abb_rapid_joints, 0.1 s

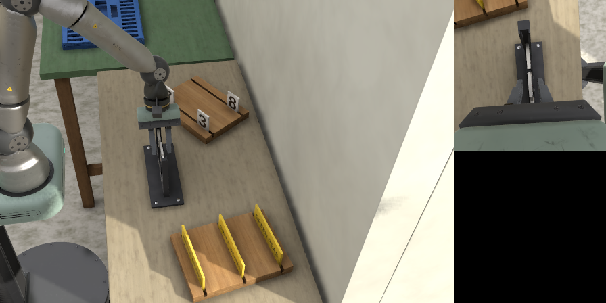R joints -29 12 -26 126 -20 46 -72, 423 -38 106, 0 -33 -94, -100 0 0, 30. Torso joints 456. Camera 348 -1098 1170, 17 68 -71, 98 -20 4
MoveAbsJ [-28.7,12.2,-25.6,125.6,-19.8,46.3,-72.4], vmax, fine, tool0;
g_MoveTo 30.0;
Set_torso [456.4];

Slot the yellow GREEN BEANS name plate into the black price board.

MoveAbsJ [-28.8,10.9,-25.6,125.0,-20.0,48.2,-72.7], vmax, fine, tool0;
